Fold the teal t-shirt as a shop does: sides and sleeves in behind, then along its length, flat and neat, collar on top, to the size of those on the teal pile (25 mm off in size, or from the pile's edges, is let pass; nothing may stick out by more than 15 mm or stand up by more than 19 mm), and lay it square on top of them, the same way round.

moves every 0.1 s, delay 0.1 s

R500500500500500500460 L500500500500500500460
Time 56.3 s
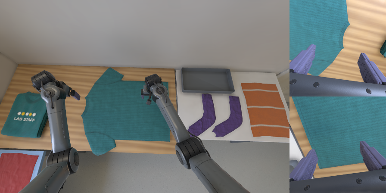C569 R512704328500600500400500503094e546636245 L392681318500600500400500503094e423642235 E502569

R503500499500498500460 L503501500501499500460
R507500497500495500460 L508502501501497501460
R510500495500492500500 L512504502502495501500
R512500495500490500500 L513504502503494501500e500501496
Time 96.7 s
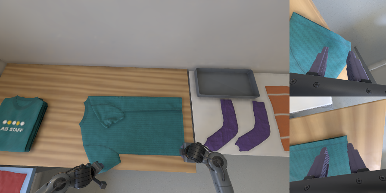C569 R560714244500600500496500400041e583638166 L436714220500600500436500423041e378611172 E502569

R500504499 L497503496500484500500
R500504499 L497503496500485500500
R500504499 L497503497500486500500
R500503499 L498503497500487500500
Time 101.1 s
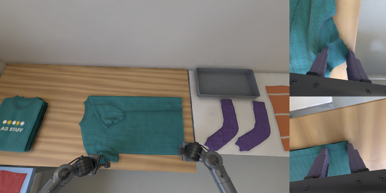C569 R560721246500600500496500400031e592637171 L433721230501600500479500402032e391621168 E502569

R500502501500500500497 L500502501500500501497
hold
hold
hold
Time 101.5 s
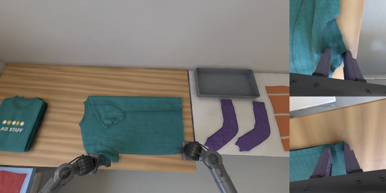C569 R560721246500600501496501400028e592637171 L434721230500600500479500402029e391622168 E502569

hold
R500502502499500500490 L500502503500500500490
R500502504 L501502505500500500490
R500502503499500500497 L500502504500500500497
hold
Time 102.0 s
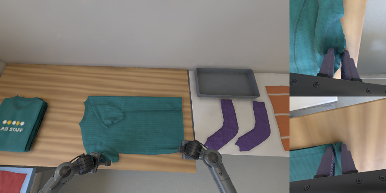C569 R560721247500600500496500400015e590638172 L434721232500600500479500402016e392623168 E502569

L500502501
hold
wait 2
R501502503500500501492 L501502504500499500492
R501502506500500501492 L501502506501499500492
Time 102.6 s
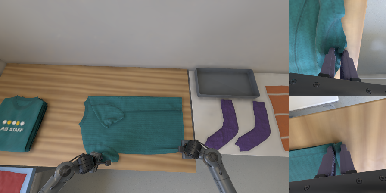C569 R560721247500600500497500400015e589639173 L434721232500600499479499402016e393624169 E502569

R501502505500500500492 L501502505501500500492
hold
R500502500500500500494
L499502499500500500495
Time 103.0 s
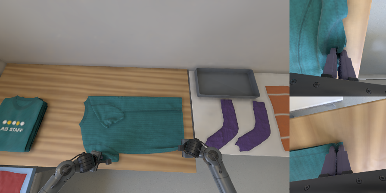C569 R561721249500600500497500400005e589639173 L434721233500600500479500402007e393624169 E502569

hold
hold
hold
R500502498499500500490
hold
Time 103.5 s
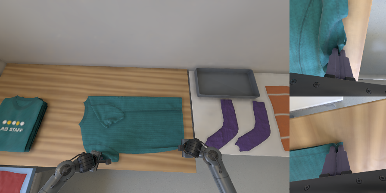C569 R561721249500600500497500400004e589639173 L434721233500600500479500402003e393624169 E502569

hold
L500502499
L500502500e514504491
Le529507480
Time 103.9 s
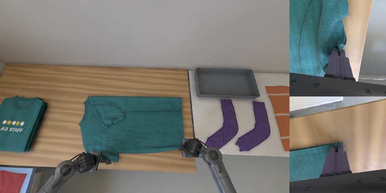C569 R561721249500600500497500400004e588639173 L434721233500600500479500402003e393624169 E502569

Le536507477
R500502499 Le536506479
Le537504482
L500502499e536503485
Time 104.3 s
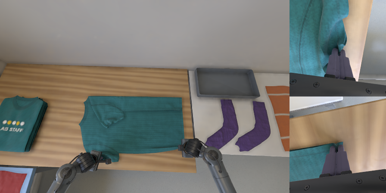C569 R561721249500600500497500400004e588639174 L434721234500600500479500402003e412627158 E502569

Le535503487
Le535502490
Le533501492
Le531501495
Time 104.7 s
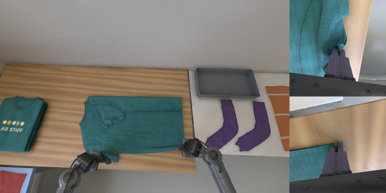C569 R561722249500600500497500400004e589639174 L434722234500600500479500402003e428628153 E502569

Le531501496
Le530501498
Le529500500
L500501499e526500501
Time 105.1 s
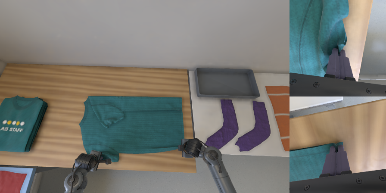C569 R561721249500600500497500400004e588639174 L434721234500600500479500402003e439628152 E502569

R500499499 L500495500e515499500
R500496500 L500489502e505498499
R500495501 L499486504
R501494503 L500486506
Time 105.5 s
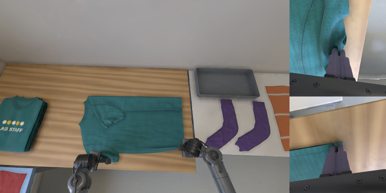C569 R561721249500600499497499400004e587640173 L434719234500600500479500402003e446628152 E502569

R501494503 L501485507
R500494504 L500484508
R499494504 L500484510
R500494505 L500483512
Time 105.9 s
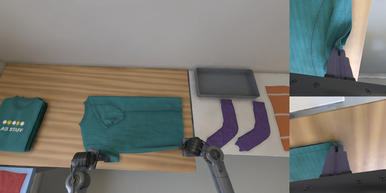C569 R561718251500600499497499400004e581641173 L434712237500600500479500402003e448629153 E502569

R501493505 L501483513
R500493506 L501483513
R500493507 L500482515
R500493507 L500481517
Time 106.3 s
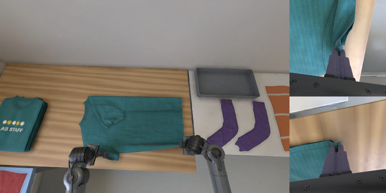C569 R561715253500600499497499400004e573643175 L434704243500600500479500402003e448631156 E502569

R501493507 L501482517
R501493507 L501482518
R500493508 L501482520
R500493509 L501482522
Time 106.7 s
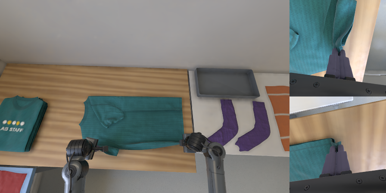C569 R561712256500600500497500400004e563645178 L435696251500600500479500402003e447636162 E502569

R501493509 L501483523
R501493509e485501505 L500484523
R500494509e488501505 L500485524
R500494509e488502508 L501486525
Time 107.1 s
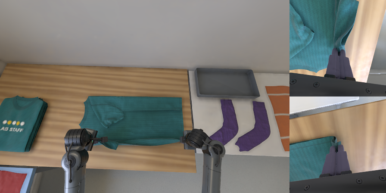C569 R561709260500600499497499400004e555646181 L435688261500600500479500402003e446642173 E502569

R501494511 L501487527499499500500
R501496511499500500500 L501490528498498500500
R501499511497500500500 L501498528497497501500
R501500511497500500500e495502513 L501504528497496501500
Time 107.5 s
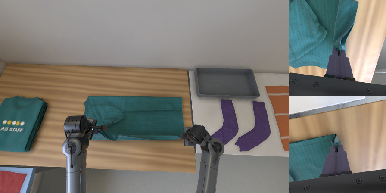C569 R561707264500600498497498400004e549646187 L435683273500600498481498402003e443647188 E502569

R500502511497500500500 L501508527497496501500
R501503509496501500500 L502510525497496501500
R500503510496500500500 L501511524496495501500
R500504509496500500500 L500512524496495500500
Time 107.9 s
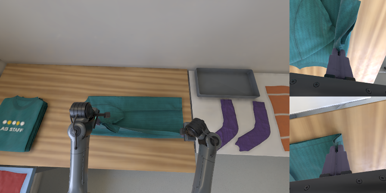C569 R561708269499600492496492400004e548647193 L436687285498600493487492401003e439649201 E502569

R501504508496500500500 L501514522497495500500
R501504508496500500500 L502515521497495501500
R500505508496500500500 L501515520496495501500
R500505508496500500500 L500514519496495501500
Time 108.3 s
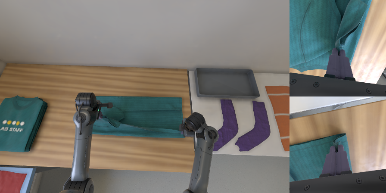C569 R561709272499599487497487401004e548647198 L436692293498599487494487401003e439649210 E502569

R501505507497500500500 L501515517497496501500
R501505506497500500500 L501516516497496501500
R500505505497500500500 L501516515497496500500
R500505506497500500500 L500515515497496500500
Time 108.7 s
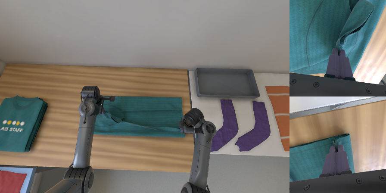C569 R562712276499598481497481402004e550648205 L437700302498598481502481402003e438647223 E502569

R501505505497500500500 L500515513498497501500
R501506504497500500500 L501515511498498501500
R500506504 L501515509498498500500
R500505504498501500500 L500514509499497500500
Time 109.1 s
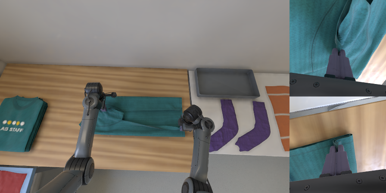C569 R562714278499597477497477403004e552648209 L437706307498597477506477403003e438646229 E502569

R500504503 L500513507499498500500
R500504502499500500500 L500513506499499500500
R500505501499499500500 L501512505499499501500
R500505501499500500500 L500511503499499501500
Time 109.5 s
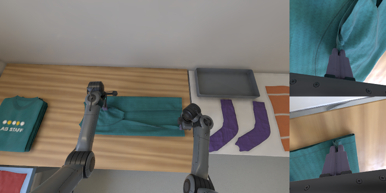C569 R562716279499597475496475403004e554648211 L437713310499597475509475404003e438644236 E502569

L500506501500499500500
hold
hold
L500500500
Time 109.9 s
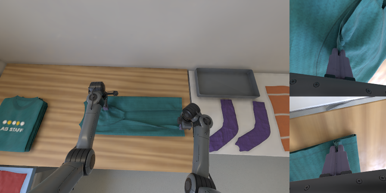C569 R562717279499597474496474403004e555648212 L437715311499597474510474404003e438644236 E502569

hold
hold
L500500501
hold
hold
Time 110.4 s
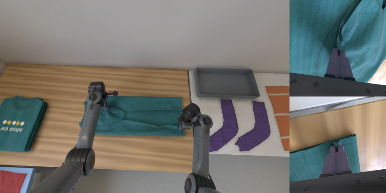C569 R562717279499597474496474403004e555648212 L437715311499597474510474404003e438644237 E502569

hold
R500500500500500500540 L500500500500500500540
R500500500500500500540 L500500500500500500540
R500500500500500500540 L500500500500500500540
R501500500500500500540 L500500500500500500540
R501500500500500500538 L500500500500500500540
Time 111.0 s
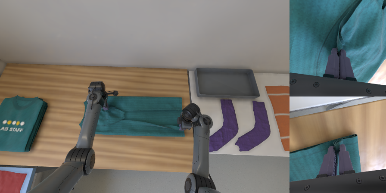C569 R562717279499597474496474403026e555648212 L437715311499597474510475404020e438644237 E502569

R500500500 L500500500500500500530
hold
hold
hold
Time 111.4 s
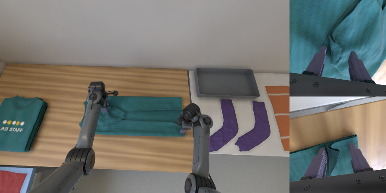C569 R562717279499597474496474403049e555648212 L437715311499597474510475404050e438644237 E502569

R500499500503500500500 L500500499504500500500
R500499500507500500500 L500499499508501500500
R501498497511500499500 L500498497510501499500
R501497498513500499500 L500498498512502499500
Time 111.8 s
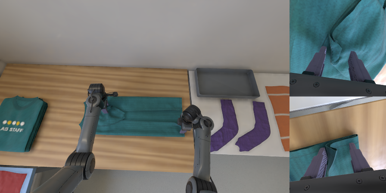C569 R562717279500599484496484401049e557649206 L437715311499599484509484402050e439646230 E502569

R501497499513500500500 L500497499514502500500
R500497500514500500500 L500497499514501500500
R500496499514500500500 L500497498513501499500
R500496499513500500500 L501496498512502499500
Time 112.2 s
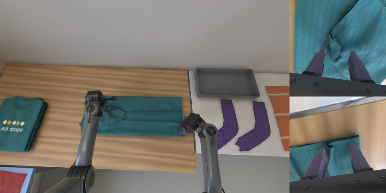C569 R562715279500600505496505400049e572648193 L437713310500600505507505400050e440648218 E502569

R500497500511500500500 L500497499511502500500
R500498499508500500500 L500498500509501500500
hold
hold
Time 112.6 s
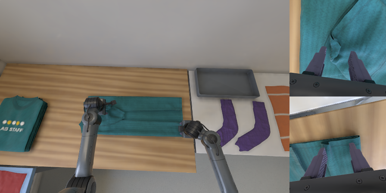C569 R562714278501599517496517401049e586644188 L437712310501599517505517402050e441649211 E502569

R499500501501500500500 L499499501
hold
hold
hold
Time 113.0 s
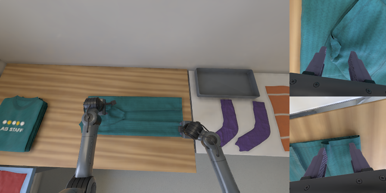C569 R562714278501598517496517402049e587644188 L437712310501599517505517402050e441649210 E502569

R500500501 L500501500
R500500504 L500503502
R500501506 L501506504
R499502509 L501506506e496500505
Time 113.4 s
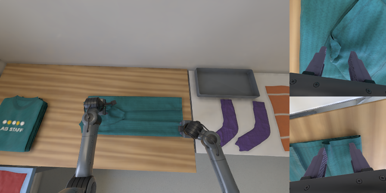C569 R562714280501598517496517402049e587644189 L437713311500599517505517402050e441649211 E502569

R500503509 L501506506
R500505508 L501504508
R501507509 L502503510
R501506511 L502502512
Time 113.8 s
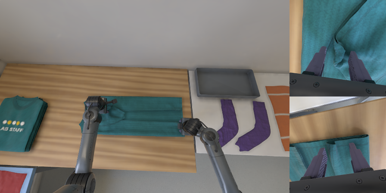C569 R562717284501598517496517402049e587645193 L438716314500599517505517402050e440649215 E502569

R500503512 L501501513
R499502513 L500501514
R500502514 L500501515
R501500516 L501501515
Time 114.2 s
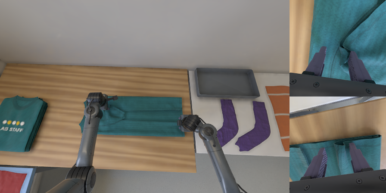C569 R562718289501598517496517402049e586645199 L438716320500599517505517402050e440648222 E502569

R501500516 L501501515
R501500517 L501501516
R501500517 L501501516
R500500515 L501500516
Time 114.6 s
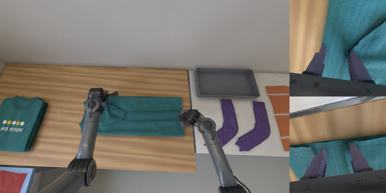C569 R562718296501598517496517402049e585646204 L438717326500599517505517402050e440647227 E502569

R500499513 L500499514
R500497509 L500498510
R501495506 L500496506
R501492504 L501493504
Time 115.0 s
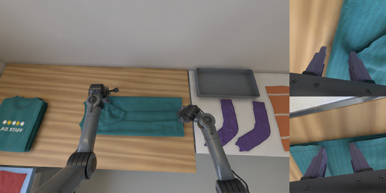C569 R562717301501598517496517402049e583646209 L438716332500599517505517402050e440645234 E502569

R500489504 L501490503
R499488503 L500488503
R500487502 L500486503
R500486502 L500486502
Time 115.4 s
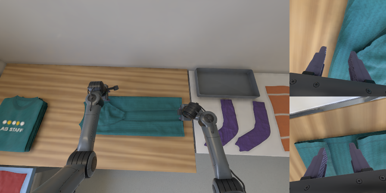C569 R562711302501598518496518402049e580647210 L438710333500599517505517402050e440644234 E502569

R500486502 L500486501
R500487501 L500488500
R500490500 L500489500
R500494500 L500494500
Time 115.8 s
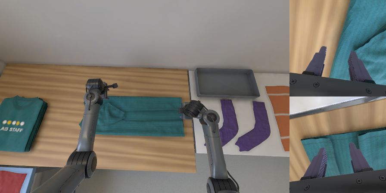C569 R562706303501598517496517402049e576648210 L438705334500599517505517402050e440645234 E502569

hold
L500500500
hold
L500499500
R500495500e500494501 L500495500e499495499
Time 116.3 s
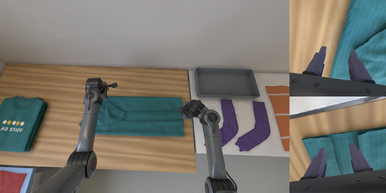C569 R562705303501598517496517402049e574648210 L438704334501599517505517402050e440645234 E502569

R500487500e500486501 L500487500e499487499
R500481500e500481500 L500481500e499481499
R500480500e500480500 L500481500e500480499
R500485500e501483500 L500486500e500483499
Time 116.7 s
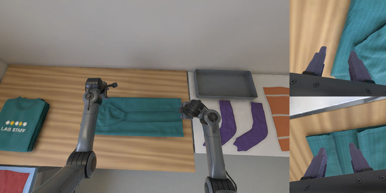C569 R562705303501598517496517402049e574648210 L438704334500599517505517402050e440645234 E502569

R500493500e501491501 L500493500e500491499
hold
hold
hold
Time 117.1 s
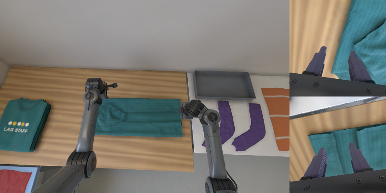C569 R562705303501598517496517402049e574648210 L438704334500599517505517402050e440645234 E502569

hold
R501500497500499500500 L507501493
R501501493499498500500 L514501486500499500500
R501502490499498500500 L518502480499498500500
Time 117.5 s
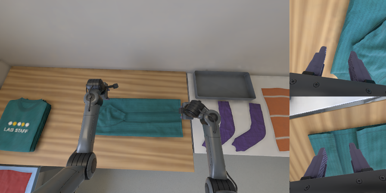C569 R563706301501599517498517401049e574648209 L441705331500599517506517402050e440646231 E502569

R500502491499498500500 L520502479499498500500
R501502490498497500500 L522502478499498500500
R501502488498497500500 L524503476498498499500
R501502487499497500500 L525503473498498499500
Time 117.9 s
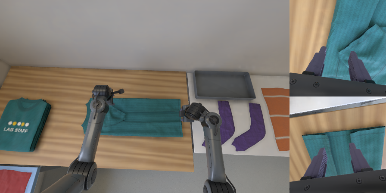C569 R563706298500599515501515401049e572648207 L450705322500599515509515402050e441647225 E502569

R502502487499496499500 L527503471498497500500
R502503486498496499500 L529504469498497500500
R502503485498497500500 L530503469498497500500
R501503484498497500500 L531503467498497500500
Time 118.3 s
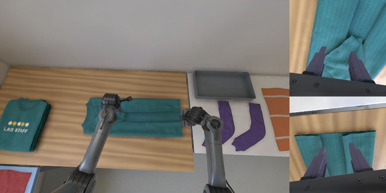C569 R564707291500599512507512401049e571649202 L464707307500599512513512402050e439649214 E502569

R501503484498496500500 L532504466498497500500
R502503484498495500500 L533504465498497499500
R502503484498496500500 L533503466498497499500
R501503484498496500500 L534504465497497500500
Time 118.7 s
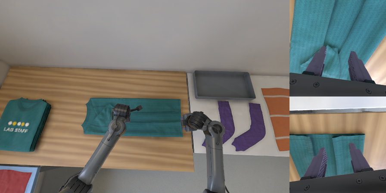C569 R564709284499600510513510401049e569649199 L476708294500600510518510402050e437649209 E502569

R501503484497496499500 L533503465498497500500
R502503484497496499500 L533503465498498499500
R502503484498496500500 L532504466498498499500
R501503484498496500500e494498486 L532504467498497500500
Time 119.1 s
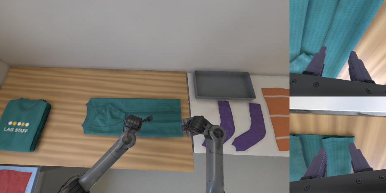C569 R565710277499600506519506402049e566648195 L491710278500600507521507403050e434649206 E502569

R502503485498496500500e494498486 L531503468498497500500
R501503486498496500500e496499489 L529502470498497499500
R502502487498497500500e497500492 L529503471498497499500
R502502487499497500500e497499491 L527503473498498500500
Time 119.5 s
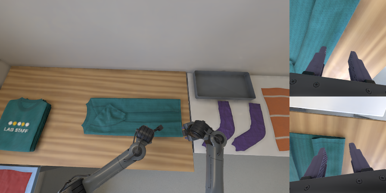C569 R566712270499600503525503403049e564648189 L506712263500600504527504404050e436649207 E502569

R501502488499497500500e498499490 L524502474498498500500
R501502489498497499500e497498491 L522502476498498500500
R500502490 L521502479
R501501492499498500500 L518502482499498499500
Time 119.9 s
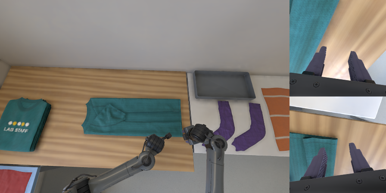C569 R566712265500600501529501404049e563647184 L516713252500600502529502404050e441649208 E502569

R502501493499498500500 L515501484
R500501496 L509501490499499500500
hold
hold
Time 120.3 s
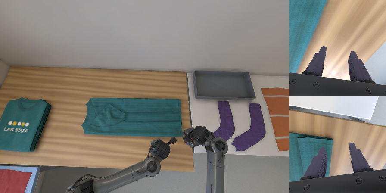C569 R567713263500600500531500405049e563647183 L521713248500600501531500405050e443649208 E502569

hold
hold
hold
R500500500 B500499502
B500495507
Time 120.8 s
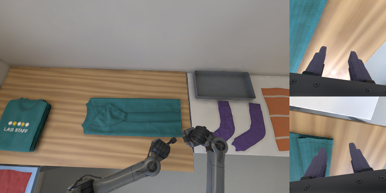C569 R567713263500600500531500405049e563647183 L520713248500600500531500405050e443649208 E502569

B499489516
B498483525
B497478532
B496473540
